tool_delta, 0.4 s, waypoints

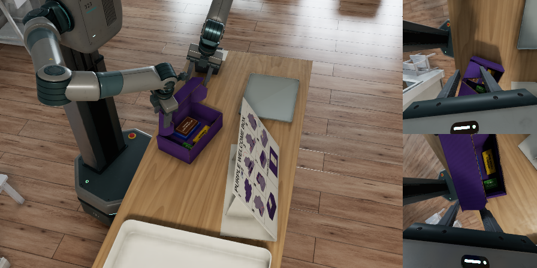R -195 1152 1157, -15 96 24, 50 28 -82, 60. L -70 1152 1348, -28 96 4, 95 28 -15, 60. Base. Camera 1345, -3 73 68, 100 4 0

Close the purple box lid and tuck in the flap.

R521528517501502500499 L479528517500498500499 B500500500
